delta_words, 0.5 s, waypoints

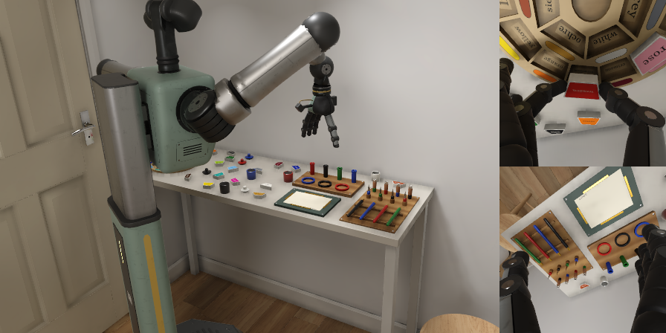R 211 526 1523, 0 100 0, -48 0 88, 126, tips 0 -75 145, 23 74 147, 0 74 147, -23 74 147. L -325 751 2077, 20 98 6, -44 3 90, 35, tips 0 28 145, 23 -82 143, 0 -25 147, -23 -82 143. Base. Camera 797, -2 38 93, 100 6 0

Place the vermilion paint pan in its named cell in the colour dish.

R right 0 L left 2 down 14 near 1 tipaway 3 cw 1 tipright 5 close 15t500494498i500500500m500509497r500500500 B500500500
